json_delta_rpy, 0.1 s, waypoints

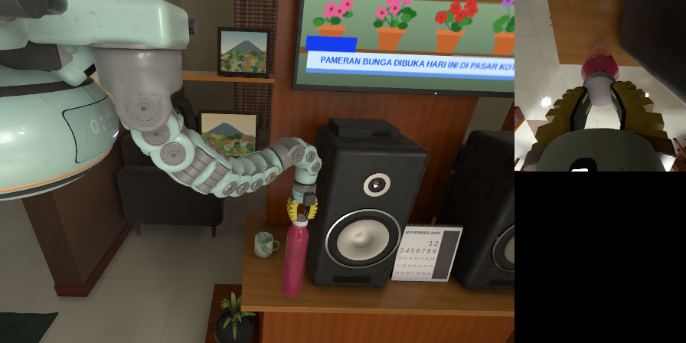R 598 253 344, 0 0 -100, 98 19 0, 28. Camera 433 -477 844, 2 90 -43, 100 -1 4

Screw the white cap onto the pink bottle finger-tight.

{"arm": {"position": {"x": -4.0, "y": -2.0, "z": -12.0}, "rotation": {"roll": 0.2, "pitch": 0.2, "yaw": 0.0}, "grip": 0.29}}
